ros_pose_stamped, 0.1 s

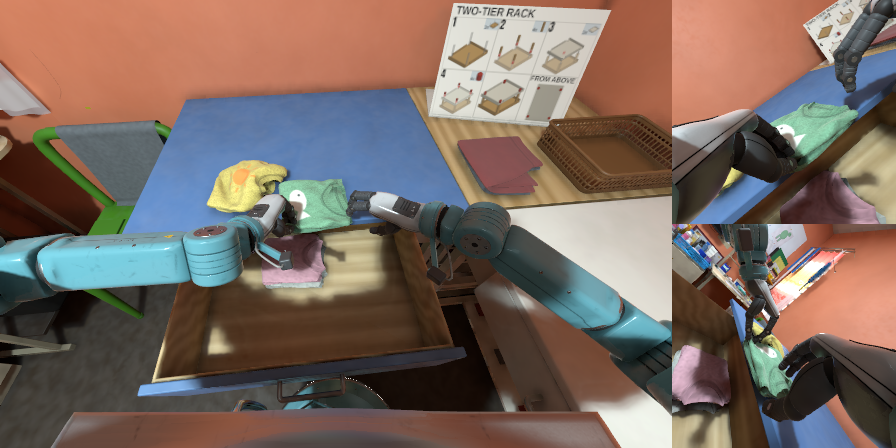R 487 -60 832, 36 40 -84, 41 75 53, 49, tips 15 15 125, 21 79 125, 4 79 125. L 491 103 808, 27 -23 -94, -96 4 -29, 1, tips 16 -41 123, 21 -56 125, 4 -57 125. Base. Head 0 55. Camera 182 0 1254, 57 0 -82, 0 -100 0
right_pose: {position: {x: 0.4872, y: -0.0595, z: 0.8321}, orientation: {x: 0.253, y: 0.926, z: 0.250, w: 0.124}}
right_gripper: {position: 0.0489}
right_thumb: {thumb_x: 0.0150, thumb_y: 0.0150, thumb_z: 0.1246}
right_index: {index_x: 0.0212, index_y: 0.0792, index_z: 0.1251}
right_middle: {middle_x: 0.0038, middle_y: 0.0786, middle_z: 0.1254}
left_pose: {position: {x: 0.4910, y: 0.1026, z: 0.8082}, orientation: {x: -0.670, y: 0.720, z: -0.179, w: 0.022}}
left_gripper: {position: 0.0011}
left_thumb: {thumb_x: 0.0162, thumb_y: -0.0408, thumb_z: 0.1232}
left_index: {index_x: 0.0213, index_y: -0.0565, index_z: 0.1253}
left_middle: {middle_x: 0.0045, middle_y: -0.0572, middle_z: 0.1246}
base: {forward: 0.0000, left: 0.0000, turn_left: 0.000}
head: {pan: -0.001, tilt: 0.959}

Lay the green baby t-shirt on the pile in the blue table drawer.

right_pose: {position: {x: 0.4811, y: -0.0495, z: 0.8190}, orientation: {x: 0.245, y: 0.913, z: 0.292, w: 0.146}}
right_gripper: {position: 0.0493}
right_thumb: {thumb_x: 0.0151, thumb_y: 0.0147, thumb_z: 0.1246}
right_index: {index_x: 0.0212, index_y: 0.0794, index_z: 0.1251}
right_middle: {middle_x: 0.0038, middle_y: 0.0787, middle_z: 0.1253}
left_pose: {position: {x: 0.4869, y: 0.1056, z: 0.8082}, orientation: {x: -0.669, y: 0.721, z: -0.178, w: 0.020}}
left_gripper: {position: 0.0000}
left_thumb: {thumb_x: 0.0169, thumb_y: -0.0528, thumb_z: 0.1187}
left_index: {index_x: 0.0204, index_y: -0.0464, index_z: 0.1213}
left_middle: {middle_x: 0.0046, middle_y: -0.0547, middle_z: 0.1233}
base: {forward: 0.0000, left: 0.0001, turn_left: 0.000}
head: {pan: -0.002, tilt: 0.958}
